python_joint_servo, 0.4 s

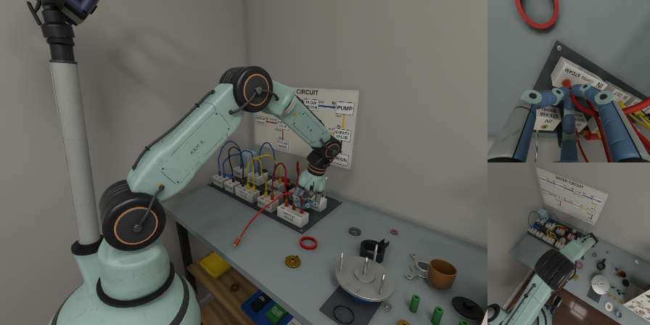R joints 11 40 84 19 56 -114, 535 -44 82, -5 26 -96, -2 96 26, 2, tips 0 -6 143, 10 7 147, -7 5 146. Torso joints 275. Base. Camera -153 -513 590, 61 70 -38, 74 -67 -5
arm.servo_j([0.190, 0.697, 1.461, 0.333, 0.978, -1.993])
arm.gripper.move(0.002)
arm.move_thumb(0.000, -0.006, 0.143)
arm.move_index(0.010, 0.007, 0.147)
arm.move_middle(-0.007, 0.005, 0.146)
torso.move(0.275)
base.move(0.000, 0.000, 0.000)

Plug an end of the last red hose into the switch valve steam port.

arm.servo_j([0.187, 0.691, 1.466, 0.330, 0.986, -1.988])
arm.gripper.move(0.014)
arm.move_thumb(0.000, 0.007, 0.136)
arm.move_index(-0.016, -0.010, 0.129)
arm.move_middle(0.016, -0.009, 0.129)
torso.move(0.274)
